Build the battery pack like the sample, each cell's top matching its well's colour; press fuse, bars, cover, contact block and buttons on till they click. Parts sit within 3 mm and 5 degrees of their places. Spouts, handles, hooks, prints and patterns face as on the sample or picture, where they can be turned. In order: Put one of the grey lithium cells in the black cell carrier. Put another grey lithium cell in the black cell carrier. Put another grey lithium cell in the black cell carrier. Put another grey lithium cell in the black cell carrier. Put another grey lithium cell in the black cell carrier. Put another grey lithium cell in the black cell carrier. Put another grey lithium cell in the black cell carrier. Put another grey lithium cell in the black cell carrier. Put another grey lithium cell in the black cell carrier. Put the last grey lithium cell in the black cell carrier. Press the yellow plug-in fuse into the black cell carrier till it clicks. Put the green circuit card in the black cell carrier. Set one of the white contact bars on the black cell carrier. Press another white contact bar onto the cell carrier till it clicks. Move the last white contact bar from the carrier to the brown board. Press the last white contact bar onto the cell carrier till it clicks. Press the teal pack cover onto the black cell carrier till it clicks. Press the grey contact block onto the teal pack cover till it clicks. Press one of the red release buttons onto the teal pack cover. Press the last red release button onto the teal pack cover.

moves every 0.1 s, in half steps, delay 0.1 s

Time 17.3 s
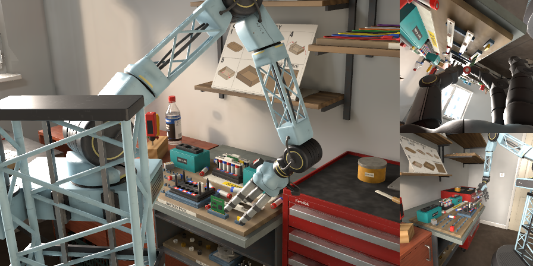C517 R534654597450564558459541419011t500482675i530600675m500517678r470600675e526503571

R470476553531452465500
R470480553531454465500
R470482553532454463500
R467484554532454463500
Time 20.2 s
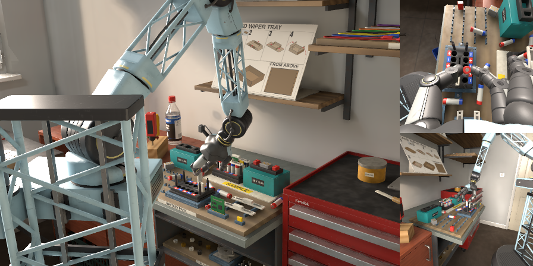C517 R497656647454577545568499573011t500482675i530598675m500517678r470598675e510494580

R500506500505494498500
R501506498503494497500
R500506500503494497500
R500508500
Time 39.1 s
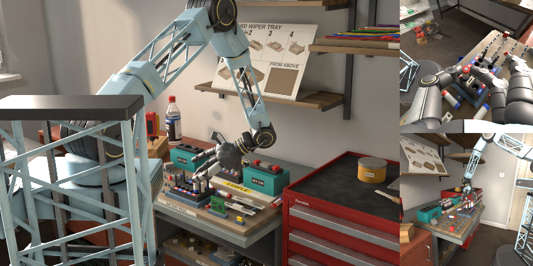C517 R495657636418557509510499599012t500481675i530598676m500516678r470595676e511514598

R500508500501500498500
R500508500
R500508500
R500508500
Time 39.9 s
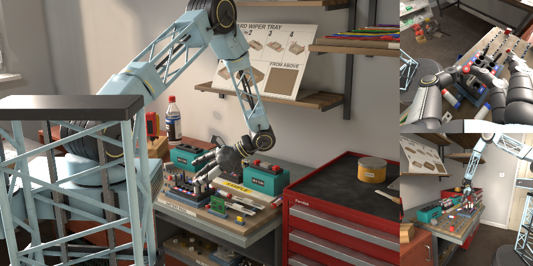C517 R495660636419558509510499599012t500481675i530598676m500516678r470595676e511516600

hold
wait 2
Rt500508497m500487495
Rt500499500m500499500
Rm500501500
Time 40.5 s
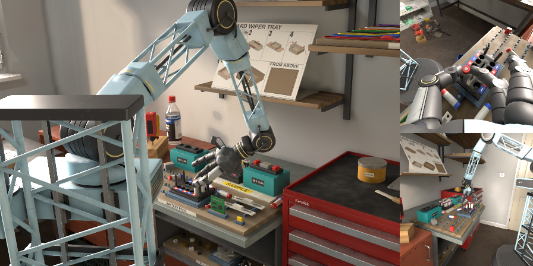C517 R495661636419558509510499599012t500481675i530598676m500516678r470595676e511516600

hold
Rt500499500
Rm500500499
Rt500497500m500502500
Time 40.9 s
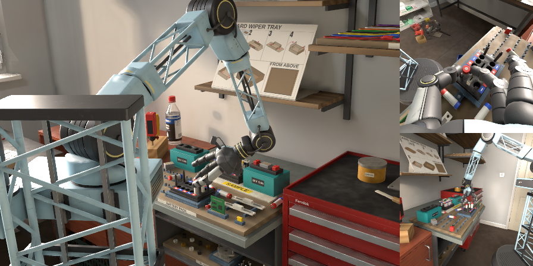C517 R495661636419558509510499599016t500479675i530598676m500518678r470595676e511516600

Rm500502500
Ri500505497m500503500r500505497
Ri500514491r500517491
R503484499500498500500i500516490m500502500r500517490
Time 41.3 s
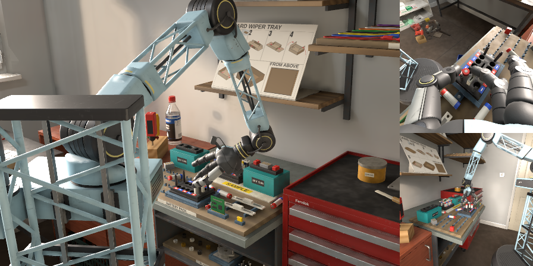C517 R495661636419558509510499599020t500476675i530599675m500520678r470596676e511516600

R507458499503494499500i500516489r500516490
R517444496508484497500t500496500i500514489m500504500r500512491
R531452493514470493500t500493500i500511492m500508500r500512490
R547474491519458490500t500490500i500507494m500510500r500509493
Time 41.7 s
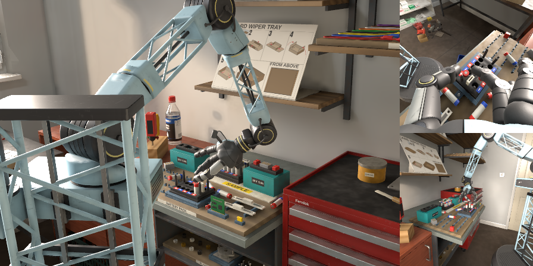C517 R497654635419558506505496600023t500475675i530617663m500522678r470615665e509511598

R558490491523446490500t500488500i500504497m500512500r500506495e499508508
R564504487527440487500t500488500m500512500e500514511
R564510487529440488500t500487500m500512500e501512509
R562514484529440488500t500488500m500512500r500501499
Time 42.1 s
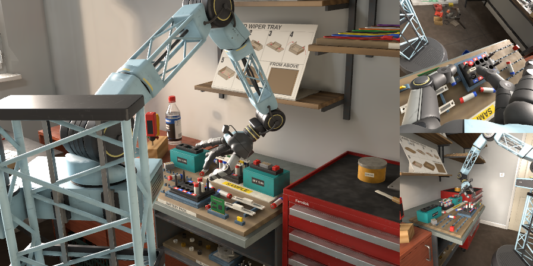C517 R509651633425565488468480592047t500464676i530625657m500535678r470624658e509511598

R564516485528438485500t500491500
R564518485528438483500
R562516486528438485500
R562516484528440485500
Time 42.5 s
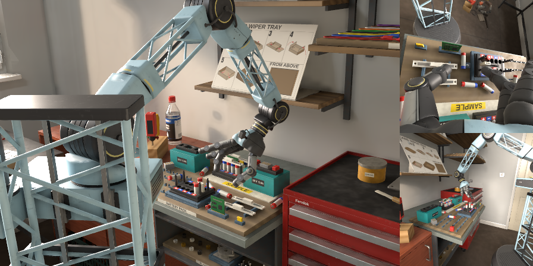C517 R523654629441576473429467563069t500453676i530625657m500546678r470623659e510512598

R562518484529440486500
R561518484530440484500
R561518484530438484500e493476484
R560518485528438485500
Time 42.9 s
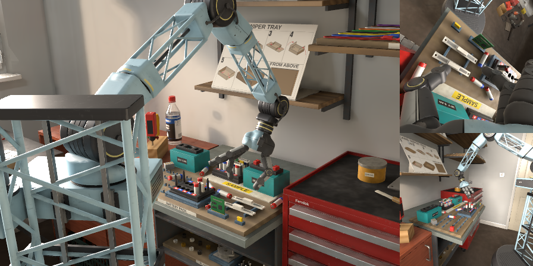C517 R537658626462587469408466518071t500452676i530625657m500546678r470623659e510509595

R560520485528440485500
R559520487529440486500
R556522490529440486500
R550524494528442485500e530486452
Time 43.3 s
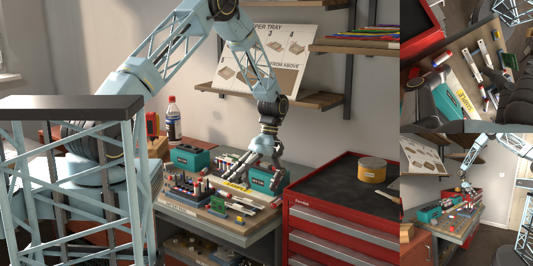C517 R550663623483596476408476468071t500452676i530625657m500546678r470623659e512505590

R544528498527446487500e552496437
R537526500523454490500e560504432
R528524501517466494500e554510442
R514516502510478496500e535510460
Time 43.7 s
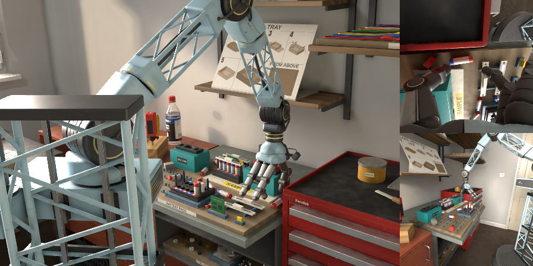C517 R561669623498600491428492432071t500452676i530625657m500546678r470623659e522504578

Re515504480
hold
R500500500
hold
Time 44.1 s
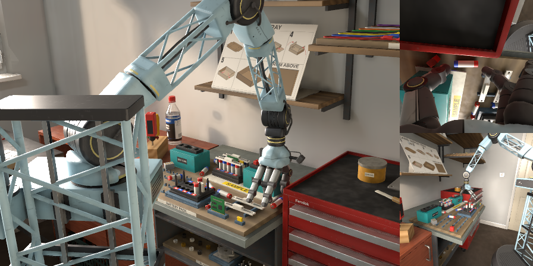C517 R563671623500600495435497424071t500452676i530625657m500546678r470623659e527505573

R500500500502500501500
hold
hold
hold
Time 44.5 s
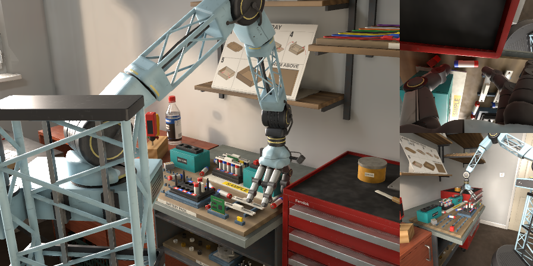C517 R563671623500600496435497424071t500452676i530625657m500546678r470623659e527505572

R501512498
R499522497
R499526497e514520502
R500524500t500502500m500498500e517518496
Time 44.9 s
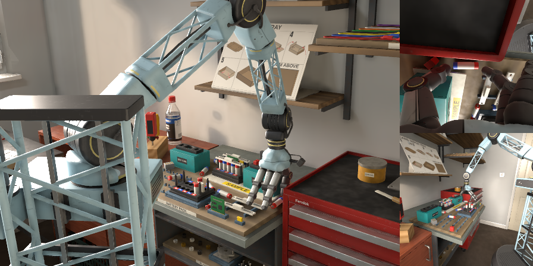C517 R563674623500600496435497424071t500452676i530625657m500546678r470623659e528507573

R501516498t500505500m500495500e516514493
R500508500e512510492
Rt500505500m500495500e509504489
Rt500505500m500495500
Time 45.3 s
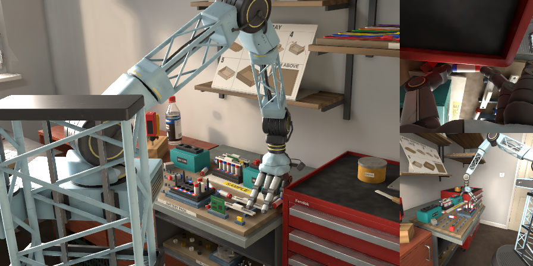C517 R563677623500600496435497424064t500455676i530625657m500543678r470623659e531510571

Rt500501500m500499500e505502493
Rt500507499i500498502m500489498r500499500
Rt500513497i500494505m500479495r500496503
Rt500518496i500492507m500472493r500493506
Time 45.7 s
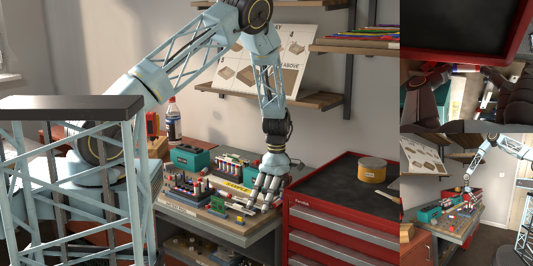C517 R563677623500600496435497424062t500457676i530624657m500542678r470623659e532510570

R500494500i500492507r500493505
R498468499500502500500t500519496i500492506m500472493r500494504e502482475
R496438498500508500500i500492506r500495504e497464460
R491428496500522500500i500493505r500492505
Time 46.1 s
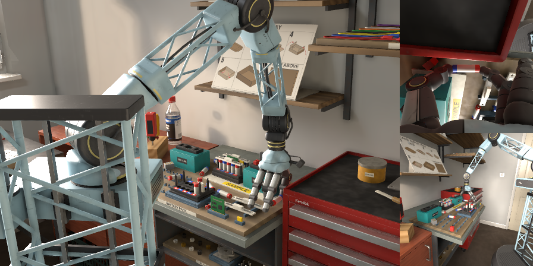C517 R563672623500600496434497425059t500458675i530614666m500540678r470611668e532509568

R483438495502538501500i500492505
R476454495502552501500i500495503r500495503
R475466492502562501500i500496502r500496502
R473476491502566501500i500496502r500496502
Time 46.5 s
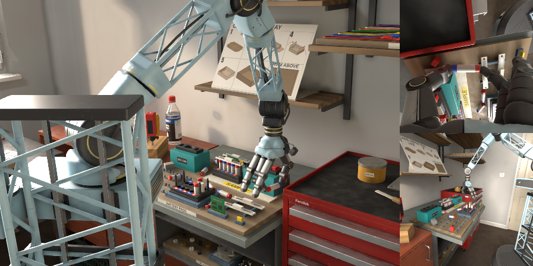C517 R559660622499600497414498449058t500458675i530606671m500540678r470605672e526498564

R473480491501566503500i500495503
R471484491501566503500i500495503r500496502
R472488489502566501500
R472490489502566501500
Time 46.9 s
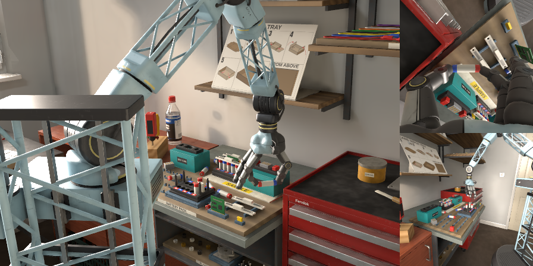C517 R553656620498600499400498498058t500458675i530601674m500540678r470600674e519492565

R475490488502566501500i500499500r500497501
R477492487502566501500
R478492485502566501500
R479494483501566503500i500498501r500497501
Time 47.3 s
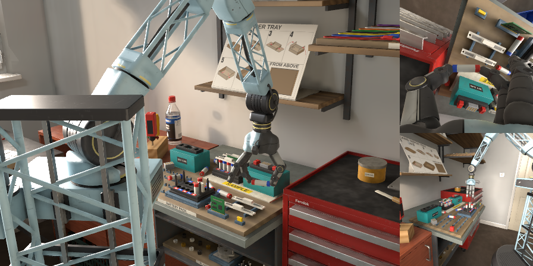C517 R548654617498600502411497546058t500458675i530599675m500540678r470597675e512487568

R481494484502564501500
R482494482502564501500i500497501
R482494482502566501500
R482494482502566501500e464486515
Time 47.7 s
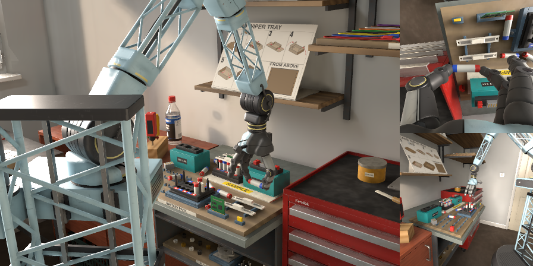C517 R544653613499600504444496583058t500458675i530597676m500540678r470594676e505483570

R484496481502566501500i500498501e465486518
R483496482502566501500
R484494481502566501500
R484494481502566501500
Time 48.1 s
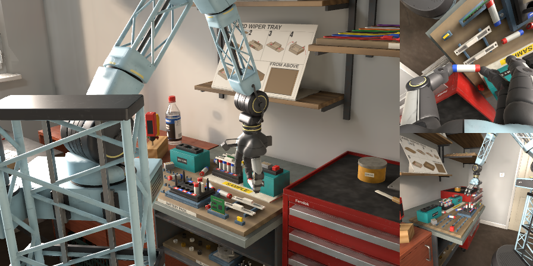C517 R540652609501600506491494599058t500458675i530595676m500540678r470594676e498480573

R484496481502566501500
R486498481502566501500
R484498481502566501500
R486496481502566501500
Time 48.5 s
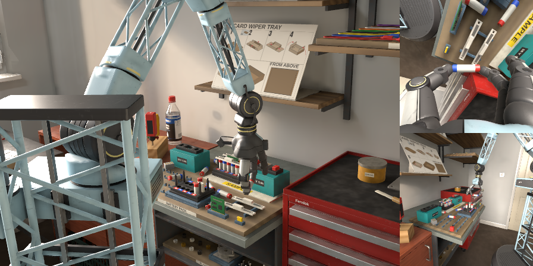C517 R537651605504600506540493591058t500458675i530594677m500540678r470594676e492478575

R486496481502566501500
R488498482502566501500
R489502480502566501500
R490504481502566501500
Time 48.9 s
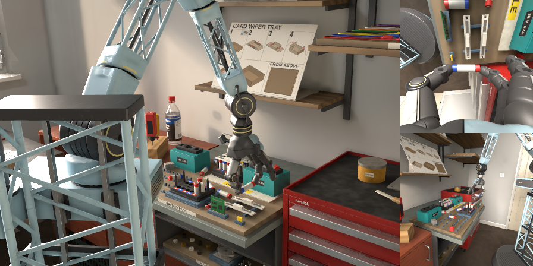C517 R535651601506600505580492560058t500458675i530594677m500540678r470594676e486477578

R493504480502564501500
R495506481502564501500e473510530
R497508481502566501500e476514533
R498512484501566503500
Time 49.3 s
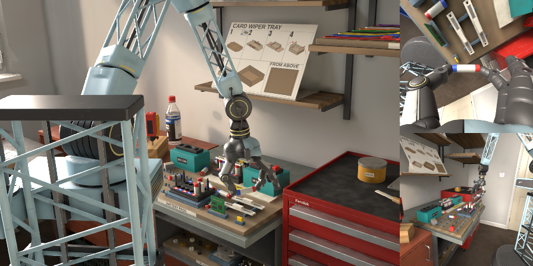C517 R533652597508600503599492515058t500458675i530594677m500540678r470594676e481478583

R502516484501566503500
R507524483501566503500
R509530484501566503500
R513538488503562503500
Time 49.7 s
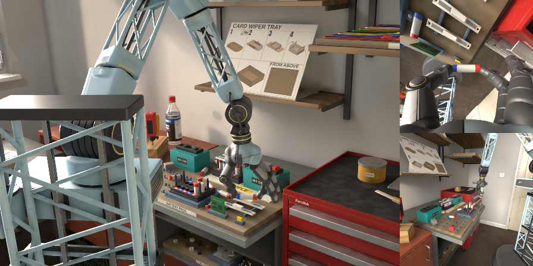C517 R534656593507600500594494465058t500458675i530594677m500540678r470594676e478482590

R517548490503558503500
R516564492501546503500
R510572496501534503500
R507562499502518501500e552544510
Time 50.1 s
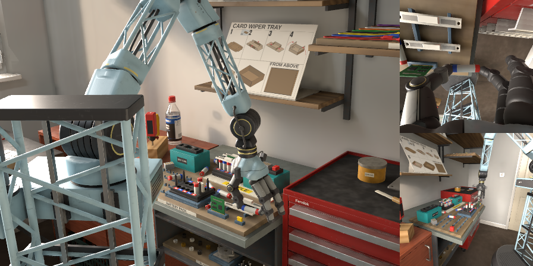C517 R537668591504600499573496432058t500458675i530594677m500540678r470594676e485492597

R503542497t500514498m500479496
R500522500t500505499m500493499
R500508500t500499500m500501500
R500502500500500500500
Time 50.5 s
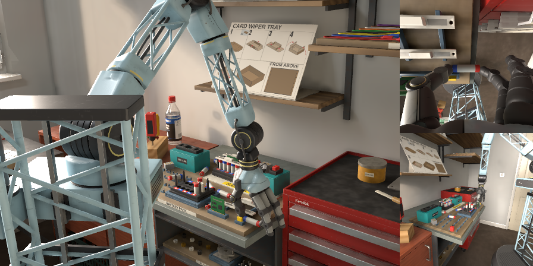C517 R538676591504600499569497428060t500457675i530594677m500541678r470594676e493499599

Rt500499500
Rt500499500m500500499
Rt500497500m500502500
Rt500493500i500510495m500506500r500510495
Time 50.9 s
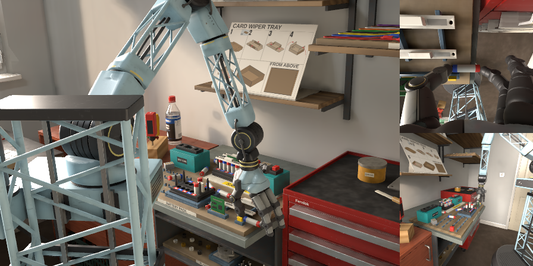C517 R538676591504600499569497428063t500456675i530594677m500543678r470594676e494499599

Rt500493500i500517491m500506500r500519489
Rt500495500i500521487m500504500r500520489
R500490500t500504500i500523484m500496500r500522484
R501462498500502500500t500509500m500492500r500515489
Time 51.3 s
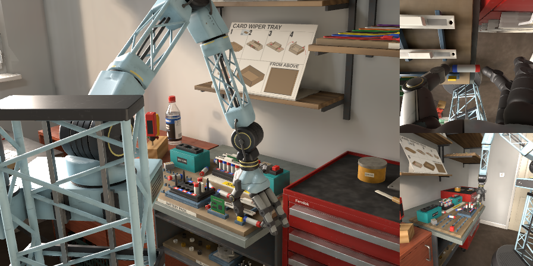C517 R538676591504600499569497428075t500450676i530612667m500548678r470613666e494499599

R501442498500508504500t500512500m500489500
R501442498502520512500t500512500m500488500
R506458496501532520500t500512500m500488500
R510478496500544526500t500512500m500489500
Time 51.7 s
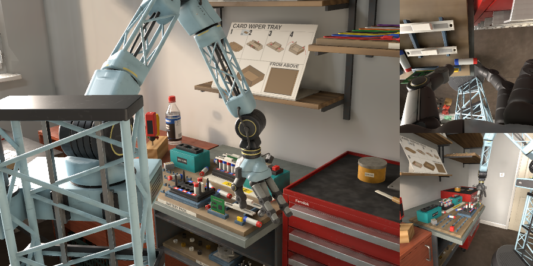C517 R538665591499600500562501421051t500461676i530624658m500536678r470625657e486494599

R512494492501552530500t500508500m500494500
R510506491502556533500t500505499i500499500m500493498r500498501
R513510490501556535500t500501500i500501499m500499500r500499500
R512514492501556535500t500503500m500497500r500500499
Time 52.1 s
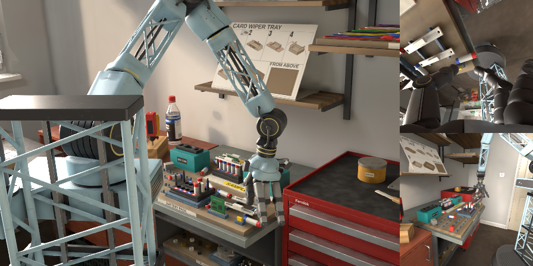C517 R540664589477597505525511404032t500470675i530622660m500527677r470623658e490500602

R510516491504558534500t500503500i500503497m500496500r500501500
R509518489504558534500t500499501i500503497m500501501r500502499e576548483
R511518489504556534500t500502501m500499501r500501500
R510520491502556533500t500504499i500503497m500494499r500498502
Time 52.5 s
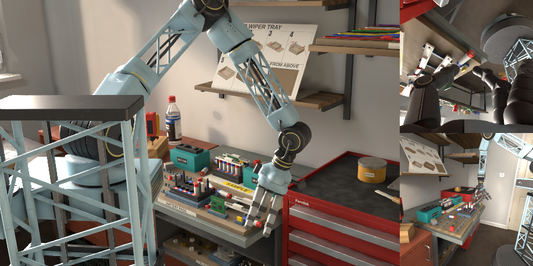C517 R541667588459589520480512403030t500472676i530621660m500525678r470625656e505510600

R508520490502556531500t500501500i500504496m500500501r500499501
R506518490503552529500t500501500i500505496m500500501
R506516491503546525500i500503497m500502501
R505514493503534519500i500505496
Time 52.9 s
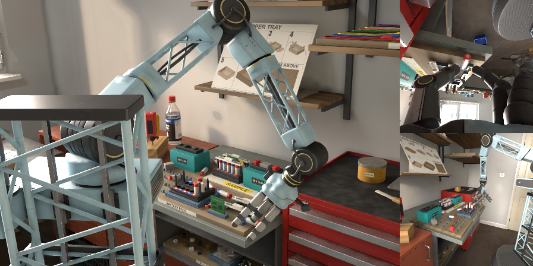C517 R543671586452579538442504419027t500474676i530622659m500524679r470624657e520519594

R502508494503524514500i500502498
R502504496501512507500
hold
hold
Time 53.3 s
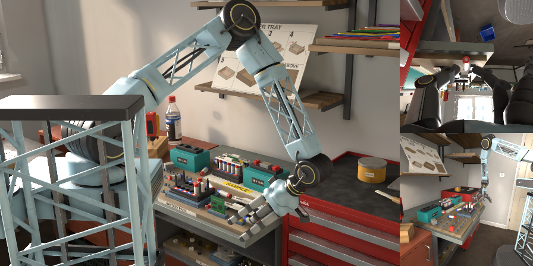C517 R544673586452574546430499428026t500474676i530625657m500524678r470624657e527523589

hold
hold
R500510500
R499522502
R500526500e507526509
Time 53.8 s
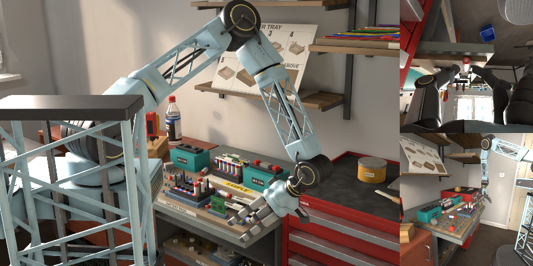C517 R544674586452574546430499428026t500474676i530625657m500524678r470625657e527523589

R500524500t500502500m500497500e505524509
R498516499t500505500m500494500
R500508500t500505500
Rt500505500m500494500
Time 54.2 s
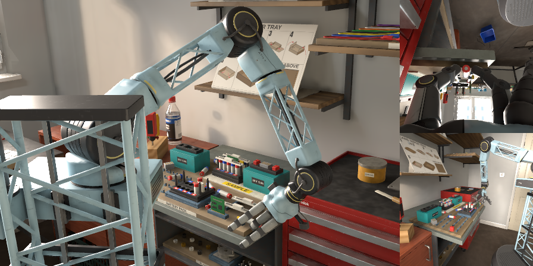C517 R544678586452574546430499428021t500476676i530625657m500520679r470624657e529528590

Rt500505500m500494500
Rt500505500m500497500
Rt500503499i500499501m500493497
Rt500509496i500494505m500483492r500497503
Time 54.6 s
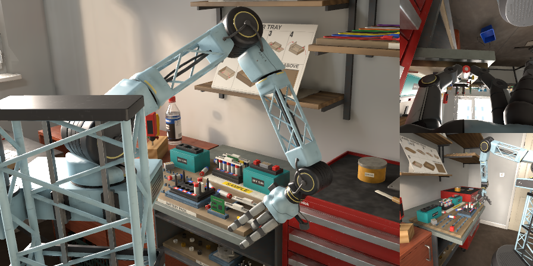C517 R544678586452574546430499428014t500480676i530625657m500518679r470624657e529528590

Rt500515493i500493506m500474487r500493506
R498494499500498500500t500517492i500493506m500474487r500491508
R497466501t500517493i500492506m500474488r500492507
R496434505503494499500i500492506r500492506
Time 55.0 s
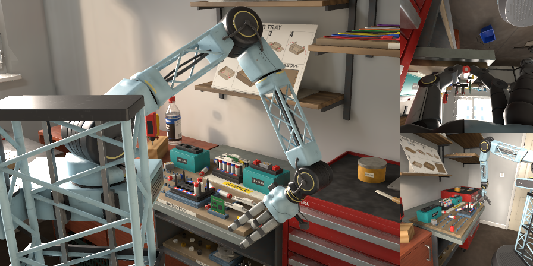C517 R544677586451574546431499428011t500481675i530618663m500516678r470618663e528528590

R486420514511482494500i500492506r500492505
R472424525522470489500i500492505r500494504
R463436539531456487500i500492505r500493504e470450494
R455446547536448486500i500493504r500492505
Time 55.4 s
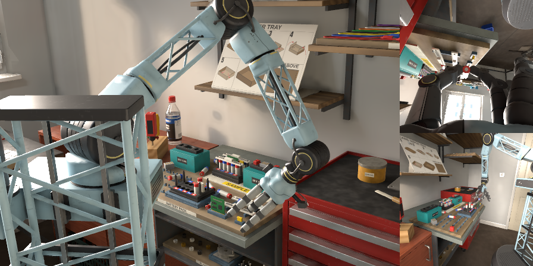C517 R540661590449572546443512418011t500481675i530608670m500516678r470609669e522515588

R452458550538446485500i500493504
R451466547539444483500r500494503
R453468546539444483500
R453470548538446485500i500497501
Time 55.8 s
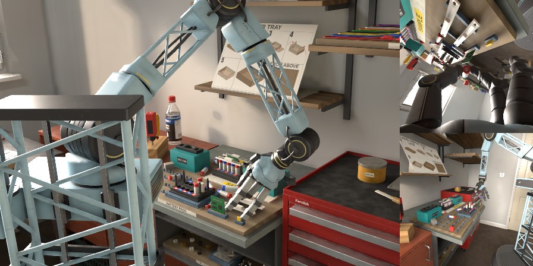C517 R529653600438566542483541411011t500481675i530601674m500516678r470600674e516507587

R450470549538446485500r500497501
R449472546538444485500i500497501r500497501
R450470544539444488500i500496501r500496501e475484509
R448470544539444490500
